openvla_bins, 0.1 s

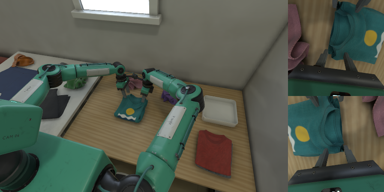R 2 14 1056, -15 69 70, 28 -65 70, 48. L -125 -16 1086, 18 76 63, -29 65 -70, 48. Base. Camera 871, -5 -64 -77

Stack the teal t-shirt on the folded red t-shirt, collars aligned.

128 130 130 128 128 128 111 128 130 131 128 128 128 111 128 128 128
